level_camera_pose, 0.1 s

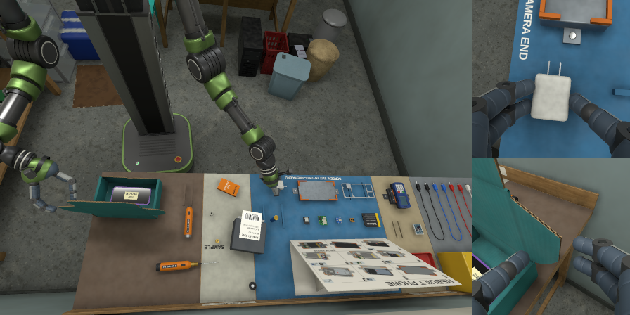R -458 796 170, 49 50 -71, -80 -8 -60, 45, tips 0 -32 146, 12 30 146, -12 30 146. L 291 926 299, 47 88 2, 3 0 -100, 34, tips 0 25 145, 12 -25 146, -12 -25 146. Base. Camera 958, 11 91 41, 99 -12 0
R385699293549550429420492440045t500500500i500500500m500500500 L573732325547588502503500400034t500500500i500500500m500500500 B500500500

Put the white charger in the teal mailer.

Ri500500501m500500501 L566725324551586499497501400019t500492498i500506499m500507498
